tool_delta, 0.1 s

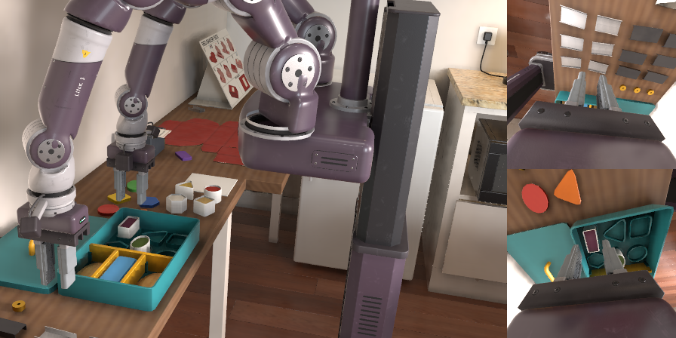R -244 567 1230, -1 100 0, 97 1 -23, 40. L -279 522 811, 1 100 0, -98 1 21, 24. Base. Camera 669, 2 37 93, 100 -6 0

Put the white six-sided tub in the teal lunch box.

R562518488499501506500 L500500500500500500500 B500500500
